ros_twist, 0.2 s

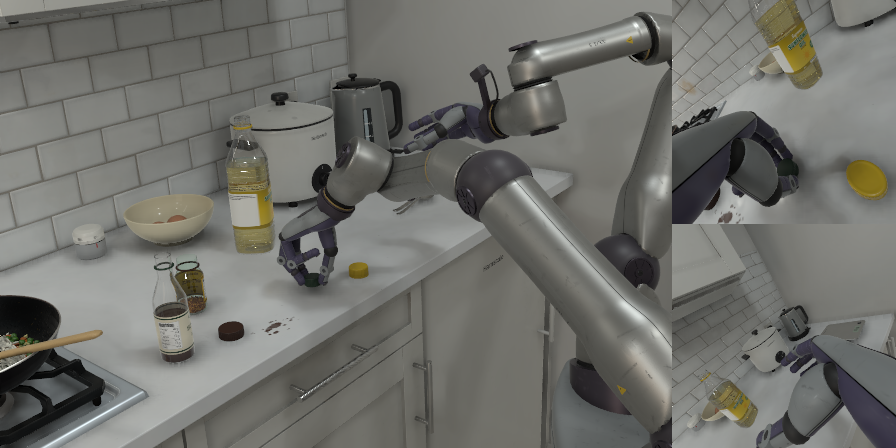R 340 -398 1153, 90 -7 -42, -8 -100 0, 96, tips 17 -4 137, 28 109 138, 5 108 138, -17 107 134. L 526 -298 936, -1 -1 -100, -95 30 1, 20, tips 17 -33 136, 24 -70 138, 5 -69 138, -11 -27 71. Camera 286 935 1505, 14 -92 -35, -99 -13 -7

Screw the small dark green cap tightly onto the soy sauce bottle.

right_twist: {linear: {x: 0.000, y: 0.000, z: 0.000}, angular: {x: 0.00, y: 0.00, z: 0.00}}
right_gripper: {position: 0.089}
right_thumb: {thumb_x: -0.004, thumb_y: 0.007, thumb_z: 0.000}
right_index: {index_x: -0.003, index_y: -0.018, index_z: 0.002}
right_middle: {middle_x: 0.000, middle_y: 0.001, middle_z: 0.001}
right_ring: {ring_x: -0.002, ring_y: 0.002, ring_z: 0.001}
left_twist: {linear: {x: -0.011, y: 0.077, z: 0.147}, angular: {x: 0.00, y: -0.01, z: 0.31}}
left_gripper: {position: 0.006}
left_thumb: {thumb_x: 0.000, thumb_y: 0.000, thumb_z: 0.000}
left_index: {index_x: 0.000, index_y: 0.000, index_z: 0.000}
left_middle: {middle_x: 0.000, middle_y: 0.000, middle_z: 0.000}
left_ring: {ring_x: 0.000, ring_y: 0.000, ring_z: 0.000}
